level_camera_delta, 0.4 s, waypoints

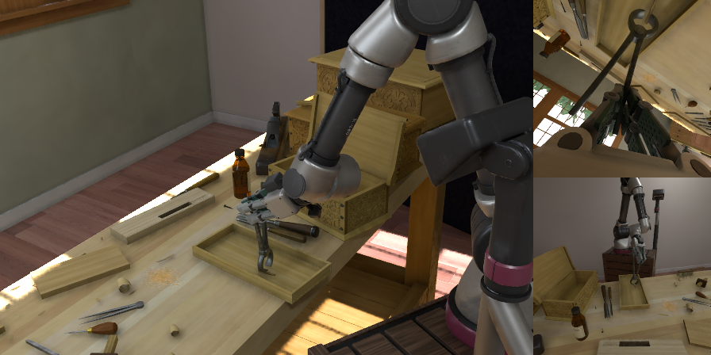R -58 638 1139, -66 55 51, -45 25 -86, 9. Camera 831, -2 44 90, 100 4 0

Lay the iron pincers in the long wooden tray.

R528500542483501497491
